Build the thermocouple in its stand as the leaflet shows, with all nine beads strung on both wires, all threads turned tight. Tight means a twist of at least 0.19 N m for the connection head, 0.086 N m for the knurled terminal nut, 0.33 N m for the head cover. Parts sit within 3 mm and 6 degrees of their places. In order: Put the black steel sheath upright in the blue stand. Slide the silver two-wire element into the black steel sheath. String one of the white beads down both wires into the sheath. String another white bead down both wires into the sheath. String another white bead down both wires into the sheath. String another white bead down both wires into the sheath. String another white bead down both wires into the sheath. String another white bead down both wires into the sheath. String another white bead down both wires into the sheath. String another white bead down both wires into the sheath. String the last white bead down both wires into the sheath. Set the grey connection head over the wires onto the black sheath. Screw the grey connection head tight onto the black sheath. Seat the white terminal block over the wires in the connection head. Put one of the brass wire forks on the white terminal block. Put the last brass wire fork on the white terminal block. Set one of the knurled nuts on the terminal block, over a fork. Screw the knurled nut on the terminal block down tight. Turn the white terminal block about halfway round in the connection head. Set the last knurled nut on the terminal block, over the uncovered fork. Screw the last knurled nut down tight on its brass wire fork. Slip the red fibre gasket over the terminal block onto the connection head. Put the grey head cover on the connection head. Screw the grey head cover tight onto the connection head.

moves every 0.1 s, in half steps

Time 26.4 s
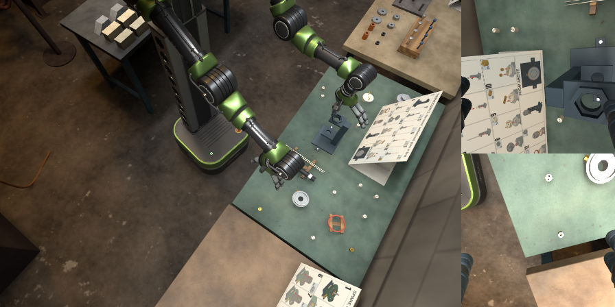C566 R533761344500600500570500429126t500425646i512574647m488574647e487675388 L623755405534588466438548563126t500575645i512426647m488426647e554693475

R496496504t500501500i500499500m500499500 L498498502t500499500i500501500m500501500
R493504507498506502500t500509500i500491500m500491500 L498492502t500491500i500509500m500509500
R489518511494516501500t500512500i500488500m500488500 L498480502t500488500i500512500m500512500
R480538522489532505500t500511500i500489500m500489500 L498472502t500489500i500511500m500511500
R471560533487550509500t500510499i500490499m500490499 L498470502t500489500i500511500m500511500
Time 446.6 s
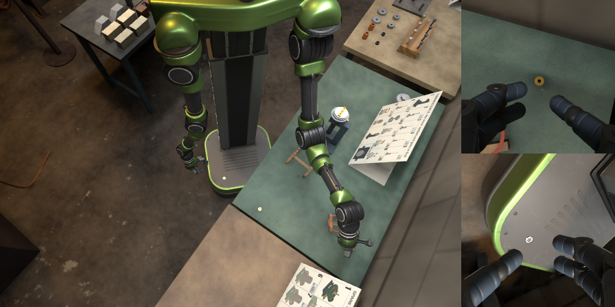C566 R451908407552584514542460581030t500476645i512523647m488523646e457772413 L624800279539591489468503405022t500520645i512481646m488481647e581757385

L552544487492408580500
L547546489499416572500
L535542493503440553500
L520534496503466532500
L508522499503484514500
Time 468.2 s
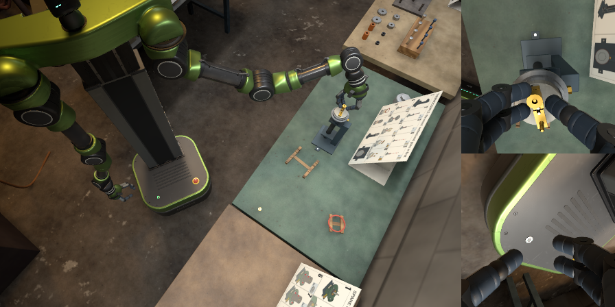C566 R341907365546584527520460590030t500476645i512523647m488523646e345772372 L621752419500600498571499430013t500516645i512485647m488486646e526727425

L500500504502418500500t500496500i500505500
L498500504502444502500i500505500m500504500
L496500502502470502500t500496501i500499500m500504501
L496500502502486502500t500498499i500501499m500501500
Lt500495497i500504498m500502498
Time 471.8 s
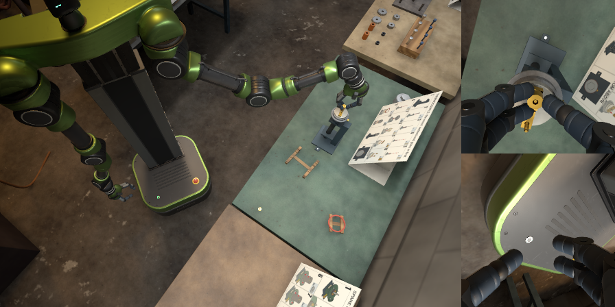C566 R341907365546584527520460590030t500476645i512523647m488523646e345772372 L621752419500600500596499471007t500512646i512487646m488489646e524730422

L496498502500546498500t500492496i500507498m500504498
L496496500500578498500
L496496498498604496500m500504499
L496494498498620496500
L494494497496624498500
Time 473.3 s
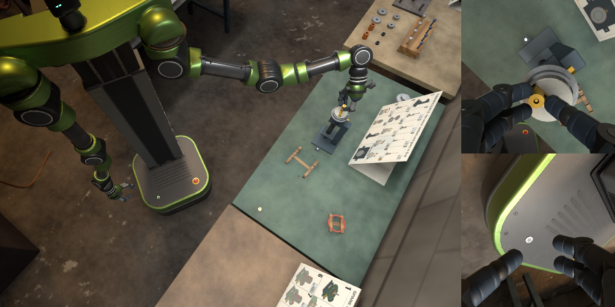C566 R341907365546584527520460590030t500476645i512523647m488523646e345772372 L620752419500600500518500402011t500515645i512486647m488487646e532716428

L502496498494372497500m500499500
L504494500496374498500i500499500m500499500
L502496502498384498500t500501500m500498500
L500498502500406498500t500497501i500505500m500504501
L498500502502432500500i500505500m500504501
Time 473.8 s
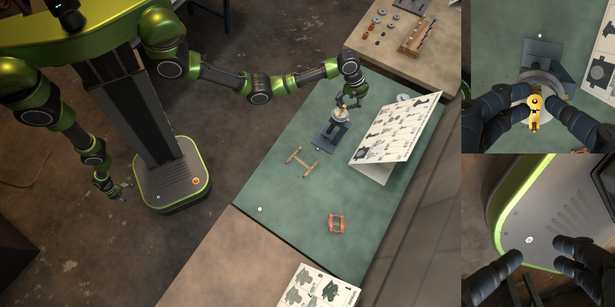C566 R341907365546584527520460590030t500476645i512523647m488523646e345772372 L621752419502600499589498455012t500515645i512485647m488486646e525730424

L498500504502458502500i500502500
L496502502t500501500i500499500m500506500
L496502502502500502500t500500499m500506500
L496500500502520500500t500496499i500504499m500503499
L498498500500548498500t500492497i500507498m500503498
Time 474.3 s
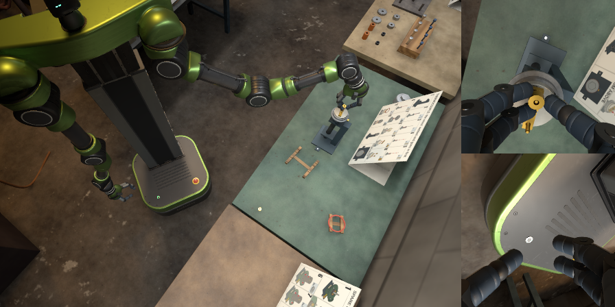C566 R341907365546584527520460590030t500476645i512523647m488523646e345772372 L621753419500600500595500468008t500514645i512487647m488492648e524730422

L498496500500578498500i500506498m500502498
L496494500498604496500t500495498i500504499m500501499
L496494500498618496500t500495498m500503498
L494494497496622498500t500494498i500505498
L492494497498618498500t500493498i500506498m500504498
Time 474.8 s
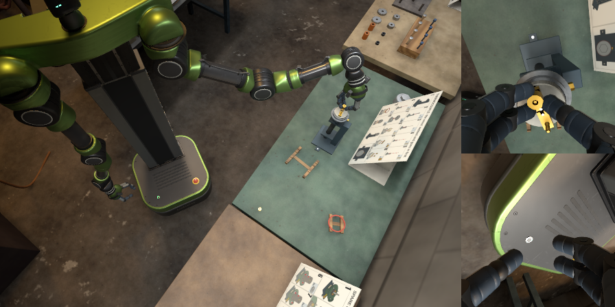C566 R341907365546584527520460590030t500476645i512523647m488523646e345772372 L620753419501600500560499420006t500512645i512488647m488491646e528723427

L492494499498602500500t500492497i500507497m500505498
L492496501500580502500
L494496503502554502500t500496499i500504499m500503499
Lt500501500i500500501m500499500
L496496504502502500500t500502500i500498500m500498500
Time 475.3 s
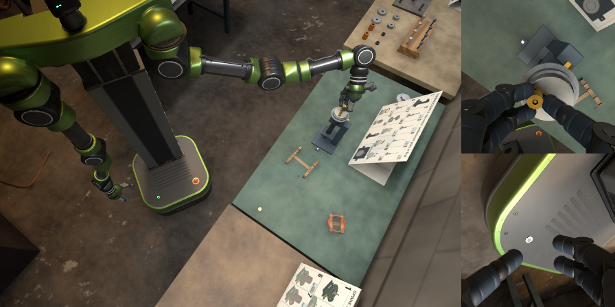C566 R341907365546584527520460590030t500476645i512523647m488523646e345772372 L620753419500600500501500400006t500512645i512487647m488491646e534710428

L496496502500478500500t500503500i500497500m500497500
L498496500498446500500t500503499i500496499m500496500
L498496498496412500500
L500496498496386498500t500501500i500499500m500496500
L502496498496374498500t500501500m500497500
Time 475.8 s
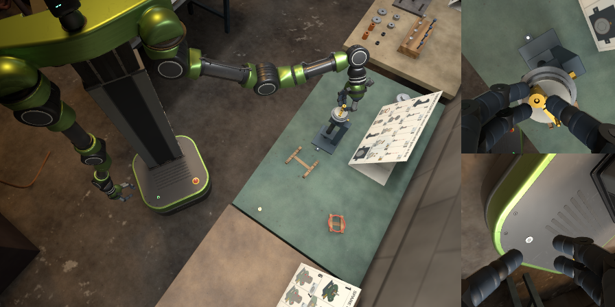C566 R341907365546584527520460590030t500476645i512523647m488523646e345772372 L620752419500600499542499409014t500516645i512483647m488487646e530721428

L504494498496374498500m500497500
L504496502498384498500
L502498502500404498500t500496501i500506500m500504501
L498500502502432500500
L496500502502460502500i500506499m500505500
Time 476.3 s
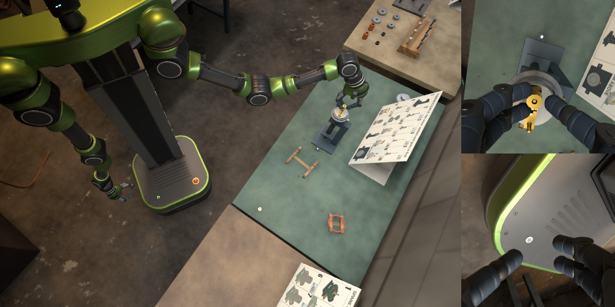C566 R341907365546584527520460590030t500476645i512523647m488523646e345772372 L621752419502600499593498464010t500514646i512487647m488487647e524730423

L496500502502480502500t500494500i500502500m500506500
L496500502t500499499m500506499
Lt500496498i500503499m500503499
Lt500494497i500506498m500504498
Lt500493497
Lt500493497m500504498
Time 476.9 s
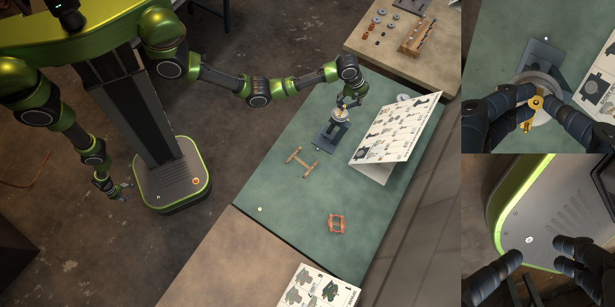C566 R341907365546584527520460590030t500476645i512523647m488523646e345772372 L621753419501600500596500472005t500512645i512490647m488490647e524731422

hold
L498498502500502500500
L498498502500514500500
L496498502500532500500
L496496500498564498500
L496496500498592498500
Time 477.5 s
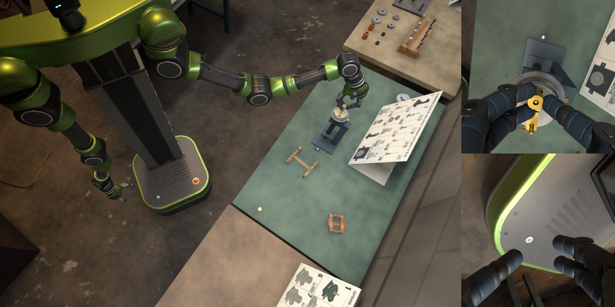C566 R341907365546584527520460590030t500476645i512523647m488523646e345772372 L621753419500600500587500451005t500512645i512490647m488491646e525730423

L496494498496612496500t500492497i500506497m500504498
L496494498496622496500i500507497m500505498
L494494497496622498500t500491497
L492494497498612500500
L492496499500590500500
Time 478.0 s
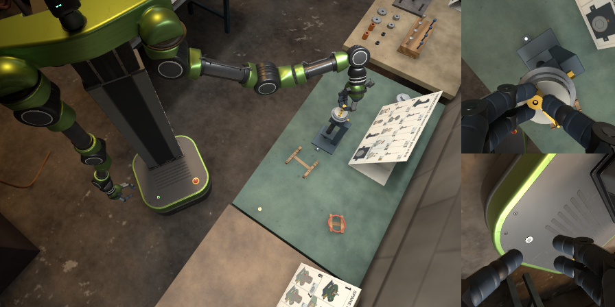C566 R341907365546584527520460590030t500476645i512523647m488523646e345772372 L620753419501600499523499403004t500511645i512490646m488491646e531718428

L492496501500566500500t500494498i500505498m500504499
L494498503502540502500t500498499i500502499m500501499
L496496504502516502500t500501500i500499500m500499500
L496498502502490500500t500502500i500498500m500498500
L498496502500464500500t500503500i500497500m500497500
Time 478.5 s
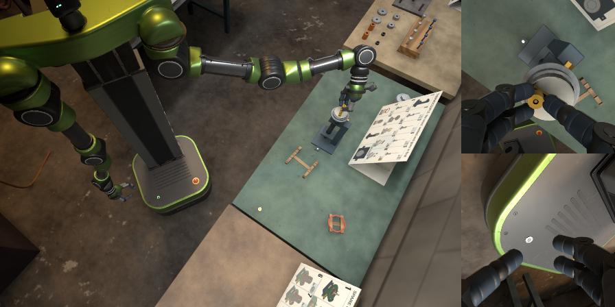C566 R341907365546584527520460590030t500476645i512523647m488523646e345772372 L620753419500600500505500400008t500513646i512487647m488489647e534710428

L498496500498428500500t500504500i500497500m500496500
L498494498496398500500i500497500
L500494498496378498500t500502500m500497500
L502494498496372496500
L504496502498378496500
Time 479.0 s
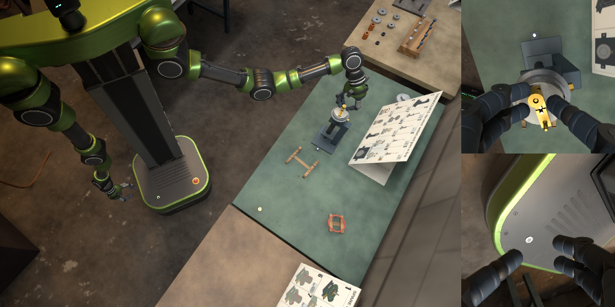C566 R341907365546584527520460590030t500476645i512523647m488523646e345772372 L620752419501600499572499431015t500517646i512484647m488485646e527725426

L502498504500392498500t500496500i500504500m500504500
L500500504500420500500t500495500i500505500
L498500502502446502500t500495500i500505500m500505500
L496500502t500495500i500506500m500502500
L496500502502490502500t500498499i500501499
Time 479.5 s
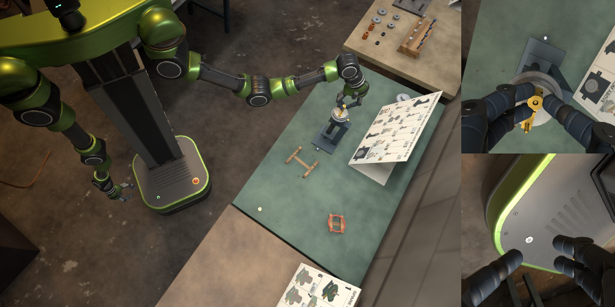C566 R341907365546584527520460590030t500476645i512523647m488523646e345772372 L621752419501600500596499470007t500513646i512488647m488488647e524730422

L496500502502510500500t500495498i500503499m500503499
L496500500500530500500t500494497i500504498m500505498
L496498500500562498500
L496496500498592498500t500493497
L496496498498614496500t500493497i500505498
